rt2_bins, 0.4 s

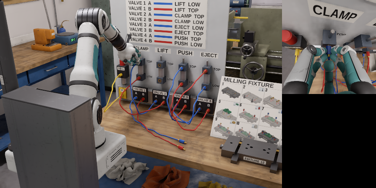R 784 197 279, 63 -16 -76, -62 -69 -38, 20, tips 0 -23 147, 21 -7 146, 8 5 147, 12 -17 93, -9 -5 147. Base. Camera -719 -664 799, 81 45 -38, 47 -88 -3

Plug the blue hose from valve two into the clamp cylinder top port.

0 127 128 129 128 128 128 213 128 126 128 130 128 128 140 139 134 128 128 128 112 121 135 128 128 128
